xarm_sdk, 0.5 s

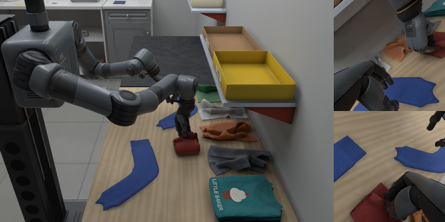R 566 -28 45, 17 -55 -82, -25 78 -58, 0, tips 17 41 122, 24 58 125, 6 57 124, -13 51 121. L 495 180 100, 0 -1 -100, -99 10 0, 36, tips 17 -21 123, 26 -73 125, 6 -73 124, -15 -74 121. Base. Camera 477 -1061 782, 1 86 -51, 100 -1 0
right.set_servo_cartesian([566.2, -28.4, 45.2, -144.8, -0.1, -162.6])
right.set_gripper_position(0)
right.move_thumb(17.5, 41.5, 122.0)
right.move_index(24.5, 58.0, 124.8)
right.move_middle(5.6, 57.4, 124.4)
right.move_ring(-13.0, 51.4, 121.2)
left.set_servo_cartesian([495.2, 180.1, 100.1, 180.0, -0.3, -95.9])
left.set_gripper_position(316)
left.move_thumb(17.0, -20.8, 123.0)
left.move_index(25.9, -72.9, 124.6)
left.move_middle(5.6, -73.0, 124.4)
left.move_ring(-15.0, -73.6, 120.8)
base.move(0.0, 0.0, 0.0)

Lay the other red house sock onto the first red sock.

right.set_servo_cartesian([564.8, -25.4, 44.0, -144.9, -0.1, -163.7])
right.move_thumb(22.5, 73.7, 104.0)
right.move_index(22.5, 36.6, 114.5)
right.move_middle(5.6, 46.2, 119.4)
right.move_ring(-13.1, 51.0, 121.1)
left.set_servo_cartesian([495.3, 180.1, 100.1, 179.9, -0.2, -96.0])
left.set_gripper_position(314)
left.move_thumb(17.1, -20.7, 123.0)
left.move_index(26.0, -72.6, 124.7)
left.move_middle(5.6, -73.3, 124.1)
left.move_ring(-15.3, -74.1, 120.8)
